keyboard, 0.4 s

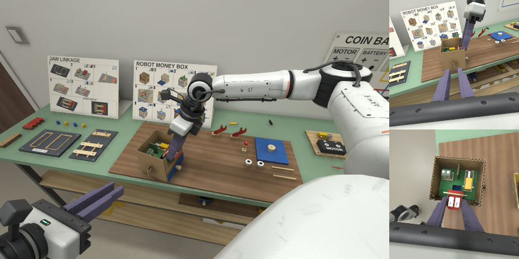R -71 445 407, -34 94 1, 40 14 90, 39. L -204 398 235, 34 46 82, 92 0 -38, 20. Base. Head -39 40. Camera 558, 0 64 77, 100 0 0

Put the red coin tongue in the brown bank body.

R> d1 f3 x39
